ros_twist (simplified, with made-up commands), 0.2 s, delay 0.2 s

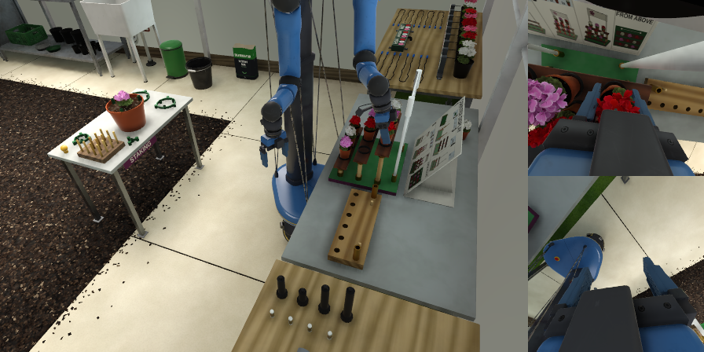R 266 -451 165, 0 0 -100, 0 -100 0, 94. L 520 -72 226, 25 14 -96, 50 -87 0, 52. Base. Camera 1221 -1117 1097, -63 40 -66, 59 80 -8

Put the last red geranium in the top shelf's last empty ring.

right_twist: {linear: {x: 0.000, y: 0.000, z: 0.000}, angular: {x: 0.00, y: 0.00, z: 0.00}}
right_gripper: {position: 0.094}
left_twist: {linear: {x: 0.001, y: -0.003, z: -0.003}, angular: {x: 0.00, y: 0.00, z: 0.00}}
left_gripper: {position: 0.049}
cmd_vel: {linear: {x: 0.000, y: 0.000}, angular: {z: 0.00}}
